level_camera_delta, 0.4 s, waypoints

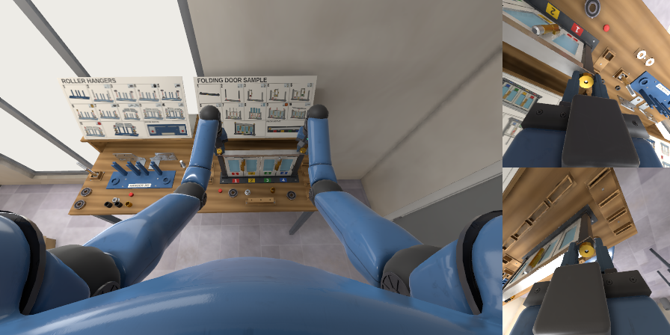R 253 702 540, 0 100 0, 91 0 -41, 35. L -156 700 532, 0 100 0, -92 0 -40, 27. Base. Head 0 58. Camera 956, 0 85 53, 100 0 0

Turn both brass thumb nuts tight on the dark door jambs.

R500499500500500500465 L500500500500500500473 B500500500
